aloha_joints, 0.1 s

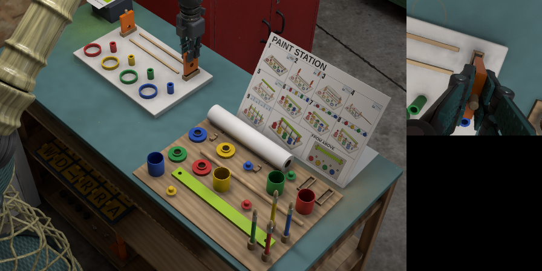R joints 129 -10 7 86 2 -43 7, 832 -54 123, -1 0 -100, 6 -100 0, 11. Torso joints 618. Base. Camera -153 -1259 1407, 44 51 -73, 76 -65 0
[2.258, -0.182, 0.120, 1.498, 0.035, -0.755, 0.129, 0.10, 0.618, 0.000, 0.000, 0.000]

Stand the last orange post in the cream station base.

[2.246, -0.184, 0.119, 1.497, 0.035, -0.742, 0.130, 0.00, 0.618, 0.000, 0.000, 0.000]
